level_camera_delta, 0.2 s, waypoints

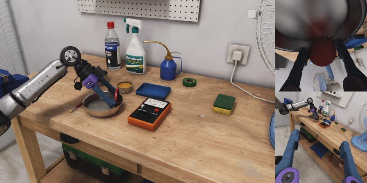R 33 232 72, -14 16 98, 99 -4 14, 100. L -100 422 748, 66 75 -5, 7 0 100, 69. Camera 477, -1 47 88, 100 2 0

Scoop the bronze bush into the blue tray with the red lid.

L499504499499500488491
